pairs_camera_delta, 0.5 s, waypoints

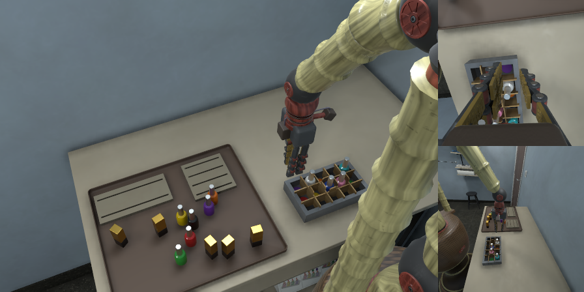R 196 48 1101, 4 66 75, -31 -71 63, 28. Base. Camera 1011, -3 -65 -76

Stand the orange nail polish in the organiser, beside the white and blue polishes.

position x=-139 y=+16 z=-8 rotation rx=-0.9 ry=-22.9 rz=-26.0
